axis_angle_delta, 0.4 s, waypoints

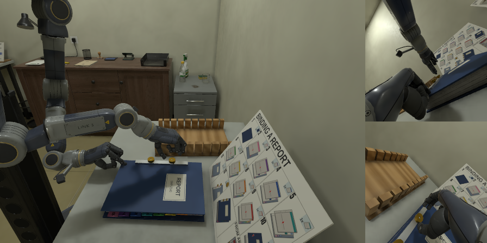R 506 -43 86, 17 4 -99, 95 26 17, 42, tips 15 18 124, 24 75 126, 6 75 125, -10 41 66, -21 39 60. L 324 -41 41, 81 9 -57, -57 -8 -82, 0, tips 21 -44 80, 17 -48 125, 6 -43 74, -10 -40 66, -22 -39 60. Base. Camera 519 -672 561, 4 88 -48, 100 -4 1

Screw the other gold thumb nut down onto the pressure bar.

right position: 0.1 -0.1 0.0; rotation: 0.00 0.00 1.00 24.1; gripper: 4.2; thumb: 0.0 0.0 0.0; middle: 0.0 0.0 0.0; ring: 0.0 0.0 0.0; little: 0.0 0.0 0.0
left position: 0.1 0.2 -0.8; rotation: 0.43 0.90 0.04 1.0; thumb: 0.0 0.0 0.0; index: 0.4 1.9 -0.9; middle: 0.0 0.0 0.0; ring: 0.0 0.0 0.0; little: 0.0 0.0 0.0
base: 0.0 0.0 0.0
